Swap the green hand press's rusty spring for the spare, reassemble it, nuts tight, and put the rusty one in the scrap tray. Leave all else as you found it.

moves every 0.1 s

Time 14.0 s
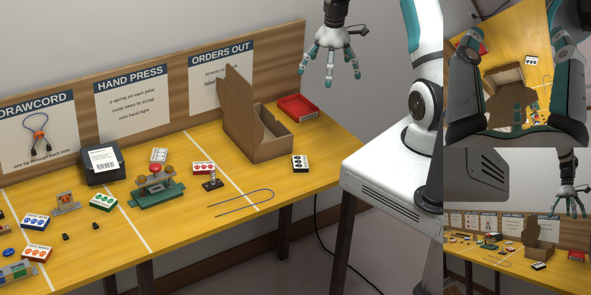C536 R586762718500600500429500429158t500410647i585472647m553573647r447573647l415472647e609641638

R500499499
Ri502499499l498499499
Ri510497495l490497495
R501499499i519494489l481494489
Ri518494489l482494489
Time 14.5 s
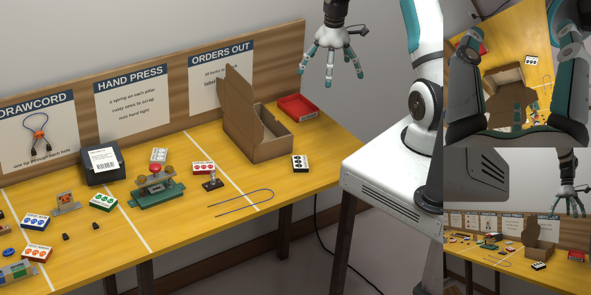C536 R586763718500600500429500429158t500410647i598468640m553573647r447573647l402468640e609641638

Ri516495489l484495489
Ri512496491l488496491
hold
hold
hold
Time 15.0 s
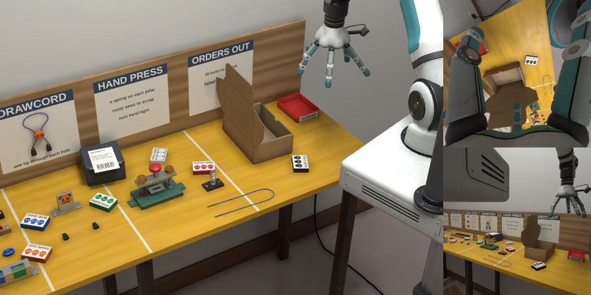C536 R586762718500600500429500429158t500410647i613463629m553573647r447573647l387463629e609641638

B503503500
B512509500
B524518500
B533525500
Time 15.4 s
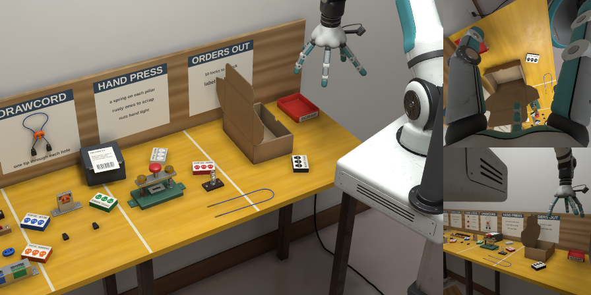C536 R581762719500600500429500429158t500410647i613463629m553573647r447573647l387463629e603641639

B538529500
B538529500
B534527500
B526521501
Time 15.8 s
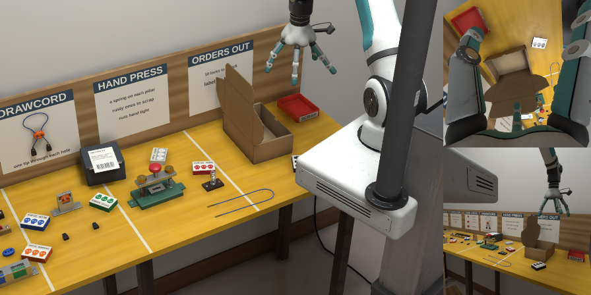C536 R559763722500600500429500429158t500410647i613463629m553573647r447573647l387463629e583641642

B516512501
hold
hold
hold
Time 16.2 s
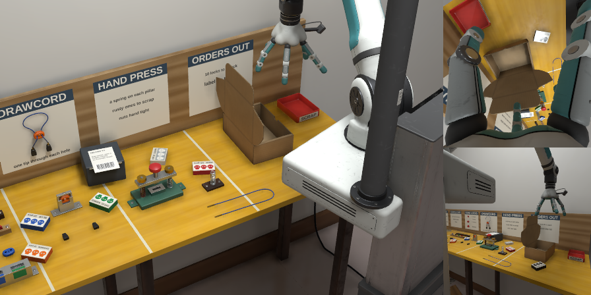C536 R555762722500600500429500429158t500410647i613463629m553573647r447573647l387463629e578640642

hold
hold
hold
hold
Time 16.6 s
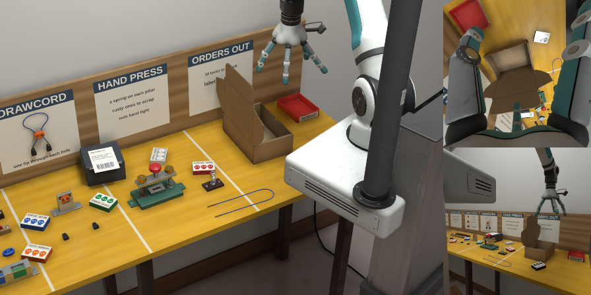C536 R555763722500600500429500429158t500410647i613463629m553573647r447573647l387463629e578641642

hold
R494495494500505500500t500501500m499499500r501499500
R484493488500510500500t500505500m497496500r503496500
R473494481500515501500t500508500m496494500r504494500
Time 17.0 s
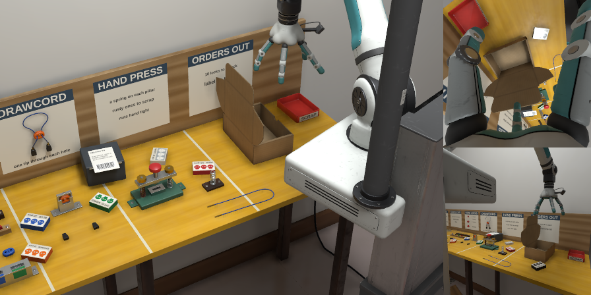C536 R551761720500600500424500435158t500412647i613463629m552571647r448571647l387463629e577639641

R465498475499520501500t500510500m495492500r505492500
R460500472499523501500t500510500m494492500r506492500
R457502471499524501500t500508500m494492500r506492500
R457502471499524501500t500506500m494492500r506492500
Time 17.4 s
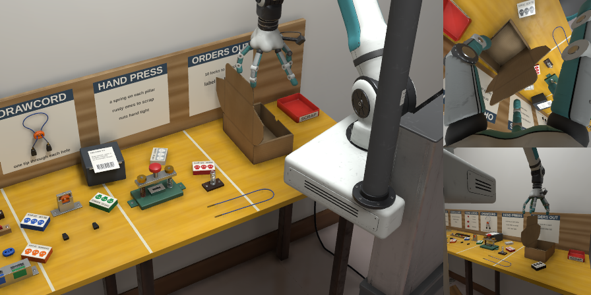C536 R534761709499600499407498463135t500424647i613463629m545561647r455561647l387463629e570637635

R457503470499524501500t500505500m494491500r506491500
R457504470499524501500t500506500m494491500r506491500
R457505470498525501500t500506500m494491500r506491500
R457507471498525501500t500507500m493491500r507491500
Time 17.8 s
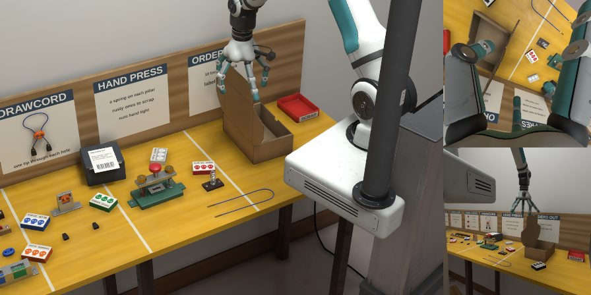C536 R515763696498600498400498499114t500431647i613463629m537551647r463551647l387463629e562638631

R458508471498524501500t500508500m493491500r507491500
R458509471498524501500t500508500m493491500r507491500
R458509472499525501500t500508500m493491500r507491500
R458511472499525501500t500508500m493491500r507491500
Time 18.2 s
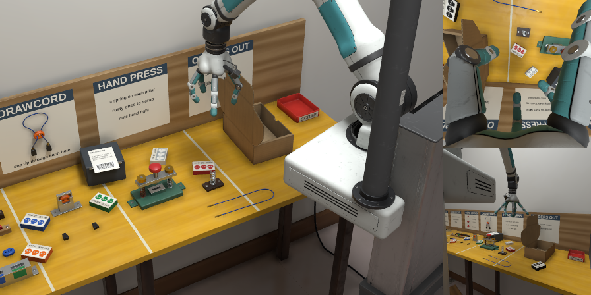C536 R496767683496600497406497535090t500441647i613463629m529541647r470540647l387463629e553640628

R459514472498524501500t500509500m493490500r507490500
R460517473498524501500t500510500m493490500r507490500
R462521474498524501500t500510500m493490500r507490500
R465526475498525501500t500511500m493490500r507490500
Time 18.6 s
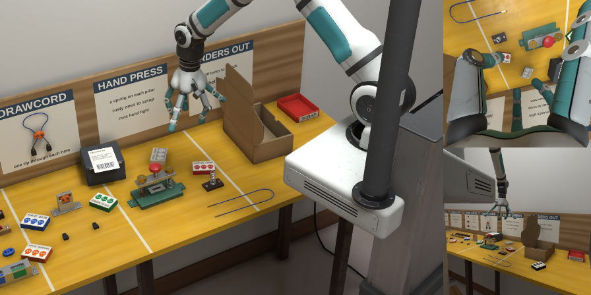C536 R477775671495600497425498566064t500453647i613463629m521529647r479529647l387463629e542647625

R468531478497525501500t500511499m496495499r504495499
R474537482497524501500t500511499m496495499r504495499
R481541486498523501500t500511500
R488540491498520501500t500511500
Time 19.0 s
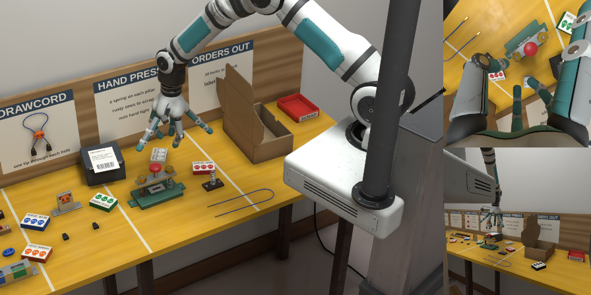C536 R465792663493600495454501589043t500466646i613463629m516523646r484523646l387463629e532659625

R494536495498518501500t500510496i499501501m494491496r506491496l501500501
R498529498499515501500t500501500i500500499m500499500r500499500l500500499
R500523499499512501500t500501501i500500499
R501513499t500510496i499500501m495494497r505494497l501500500
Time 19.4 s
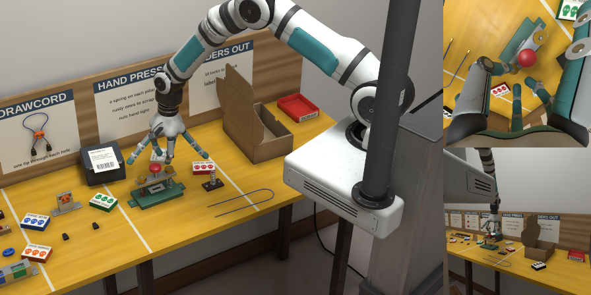C536 R463805662491599495476503597034t500473646i612464630m514519645r486519645l389464631e527668627

R502505499500502500500t500527484i497501503m486481487r514481487l502501502
Rt500499501i501500500m501501501r499501501l496499497
Rm506508505r494508505l496499496
Rr492513507
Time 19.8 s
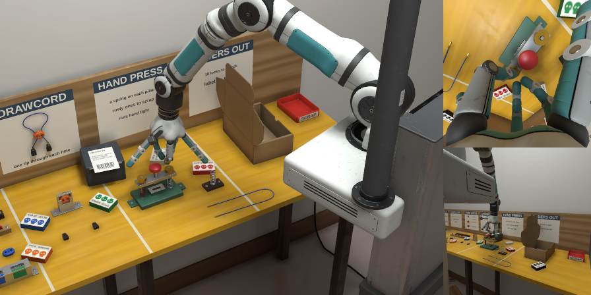C536 R463807661492600495478503597021t500481644i612464630m511515644r489514644l390464631e527669627

Rl498499498
hold
Rt500499500l499500499
R502498500
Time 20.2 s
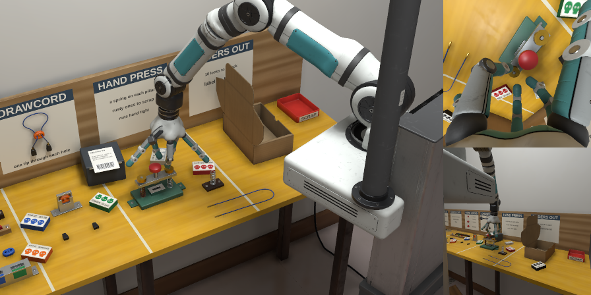C536 R463807661492600495478503597035t500474647i613464629m515520647r485521646l388463629e527669627

R503497500m500501500
hold
hold
hold
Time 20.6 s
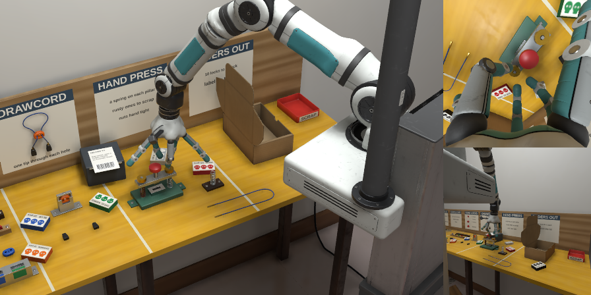C536 R463806661492600495478503597035t500474647i613464629m515521647r485521646l387464629e527669627

R504507502500501501500
R507515504
R507519503
R502517502
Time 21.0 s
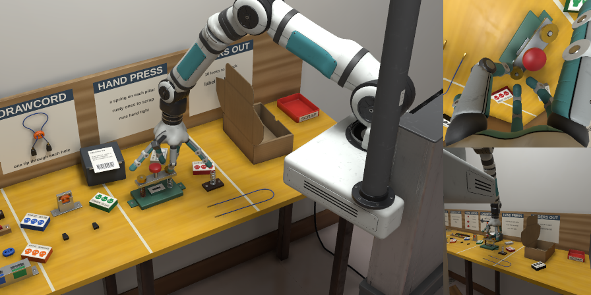C536 R465813663491599495479503598036t500474647i613464629m515521647r485521646l387464629e526672629

R494511507
R489503513
R499499510
R511498506
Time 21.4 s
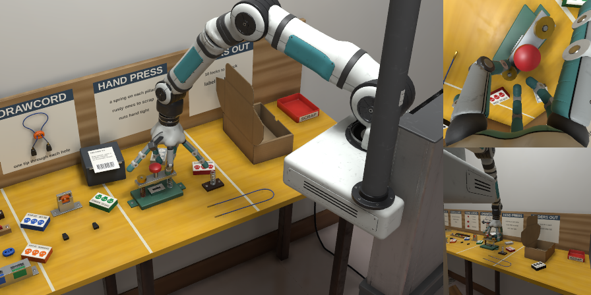C536 R463815666491599495479503598040t500468649i613464629m515521647r485521646l387464629e525677631

R517499509t500507498
R516498511t500509497
R517498495t500510497
R515498476t500510496
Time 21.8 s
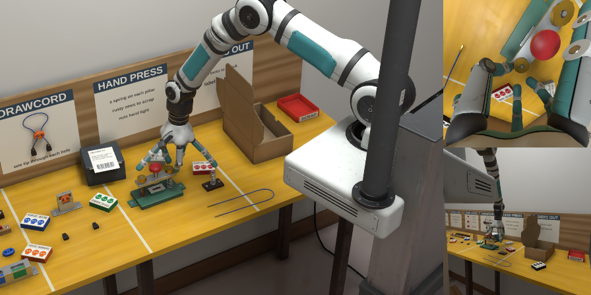C536 R470815665491599495479503598035t500475646i613464629m515521647r485521646l387464629e528674632

R499498473t500503499
R479498482t500498501
R471500490m501495499
R476500497t500497501m501493498
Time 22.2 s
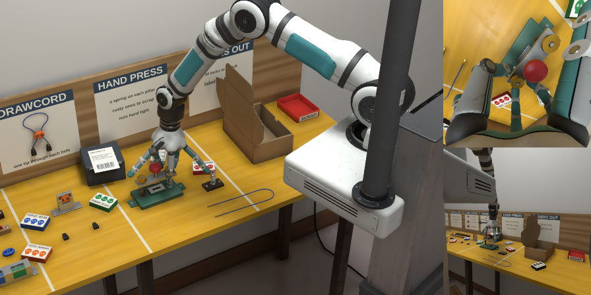C536 R462815659491599495479503598041t500475646i613464629m514523647r476525649l387464629e525674627

R488499514m501497499r507497498
R503500525r510494497
R514499521r505496498
R519499508r501499500
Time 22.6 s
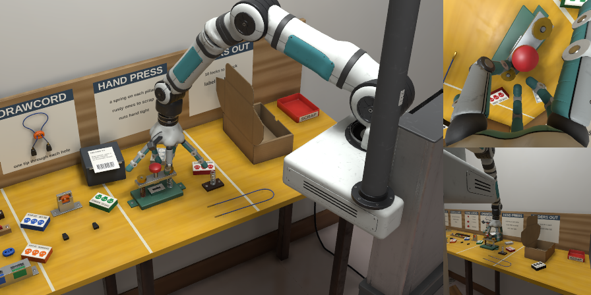C536 R463815666491599495479503598039t500468648i613464629m515521646r486521646l387464629e525677630

R519499508500500500500t500505498
R516499511t500508497
R516499496t500509497r499500500
R515499476t500509497
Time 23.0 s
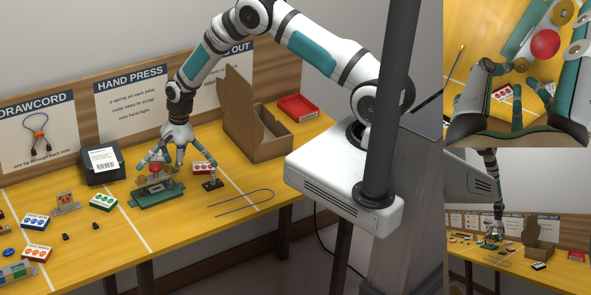C536 R470815665491599494479504598035t500475646i613464629m515521646r485521646l387464629e528674632

R498499472t500502499
R479498482t500498500
R472500490t500497501m501495499
R475500497m502491499
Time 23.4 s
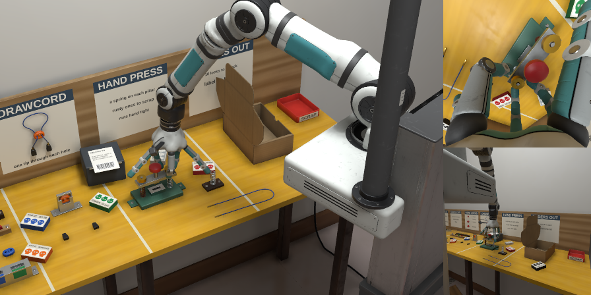C536 R462815659491599495479503598042t500474646i613464629m515523647r475525648l387464629e525674628

R487499514m500497500r507497499
R502500526r510493497
R514499521r506496498
R519499508m500501500r502499500
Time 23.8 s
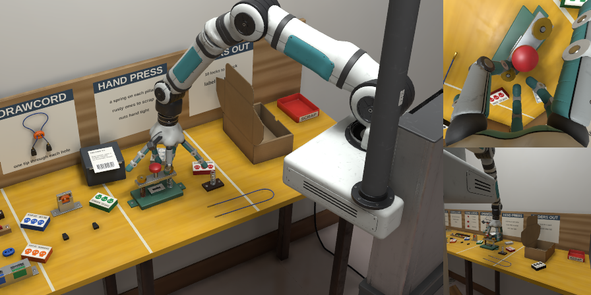C536 R463815665491599494479504598039t500468648i613464629m515521647r485520646l387464629e525677630

R519499508t500505499
R516499511t500507498r499501500
R516499496t500509498
R515499477t500509497
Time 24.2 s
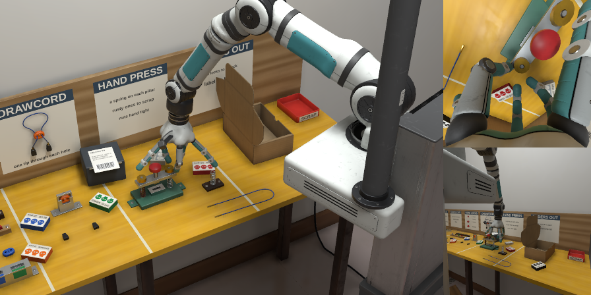C536 R470815665491599494479504598035t500475647i613464629m515521647r485521646l387464629e528674632

R498499472t500502499
R479498482t500498500
R472499490m501495499
R475500498
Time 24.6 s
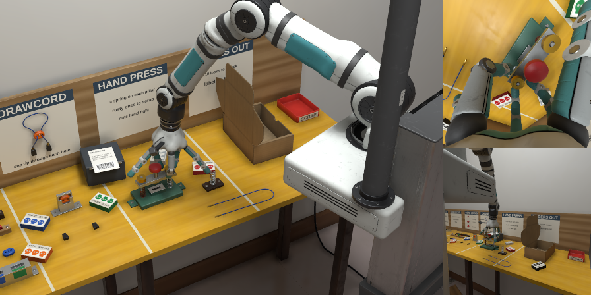C536 R462815659491599495479503598042t500474646i613464629m515523647r476525648l387464629e525674628

R487499514m501496499r507497499
R502501525m501498500r510494498
R514499521m501499500
R519499509r501499499
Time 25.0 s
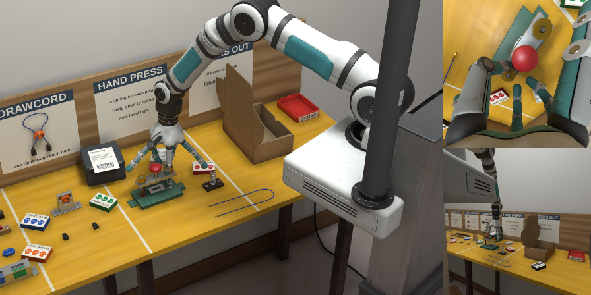C536 R463815666491599494479504598039t500468648i613464629m515521647r486521647l387464629e525677630

R519499509
R516499511t500508498r499501500
R516499495
R515499476t500509497
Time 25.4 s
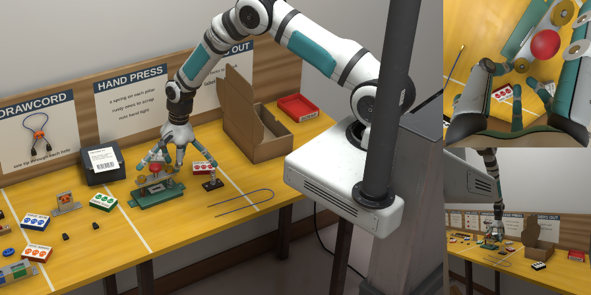C536 R470815665491599494479504598035t500475647i613464629m515521647r485521646l387464629e528674632

R498499473t500503499
R479498482t500499500
R472500490m501495499
R475500497
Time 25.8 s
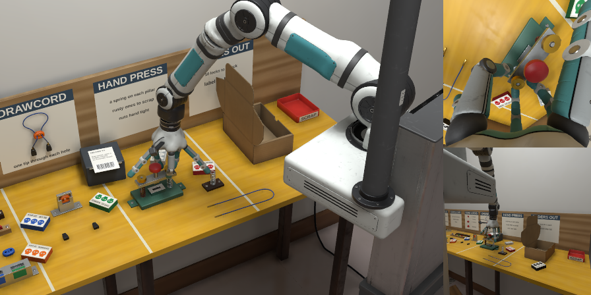C536 R462815659491599495479503598042t500475646i613464629m515523647r476525648l387464629e525674628

R487499514m500497499r507497499
R502500526t500499500r510493497
R514499521r505495498
R519499508r501499499
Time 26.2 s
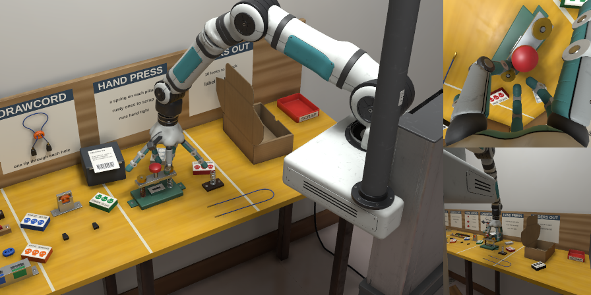C536 R462815665491599494479504598038t500468648i613464629m515521646r485520646l387464629e525677630

R519499508t500505499
R516499511t500507498
R516499496t500509497
R515498477t500509497
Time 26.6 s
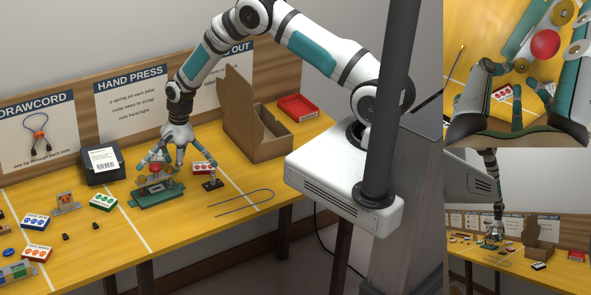C536 R470815665491599494479504598035t500475646i613464629m515521646r485521646l387464629e528674632

R498498472t500502499
R479499482t500498501r500500501
R472500490m501496499
R475500497m501493499
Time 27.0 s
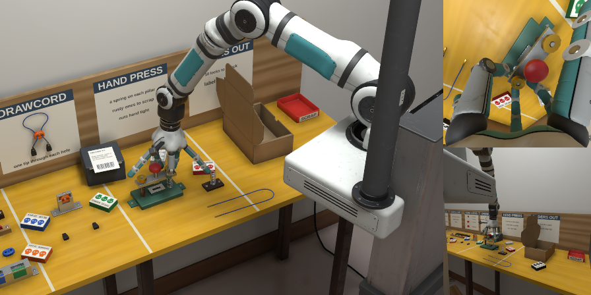C536 R462815659491599495479503598042t500474646i613464629m514523647r476525649l387464629e525674628

R487499514m501496499r507497498
R502501526m501498500r510494496
R514499521
R519499508r501499500
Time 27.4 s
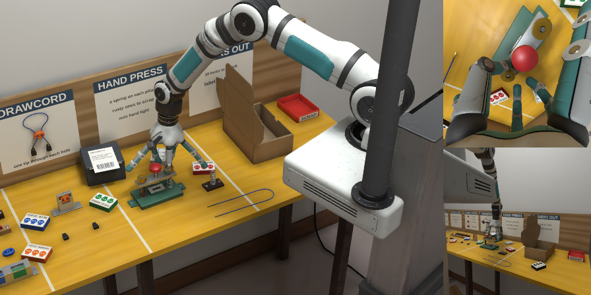C536 R462815666491599494479504598039t500468648i613464629m515521647r486521646l387464629e525677630

R519499508t500505498
R516499511t500507498
R516499496t500509497
R515498476t500509497
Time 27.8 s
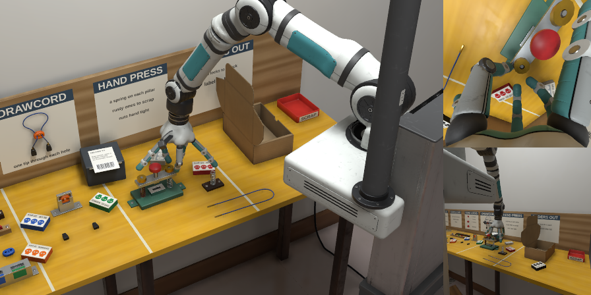C536 R470815665491599494479504598035t500475646i613464629m515521647r485521647l387464629e528674632

R498498472t500503499
R479498482t500499500
R472500490t500497501m501495499
R475501498
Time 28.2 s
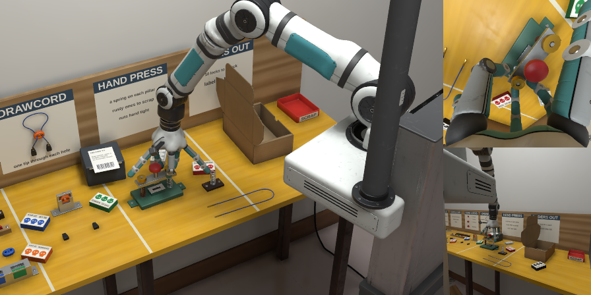C536 R462815659491599495479503598042t500475646i613464629m514523647r475524649l387464629e525674628

R487500514m501496499r507497498
R502501525m501498500r510494497
R514499521m501499500r506496498
R518498508r502499499
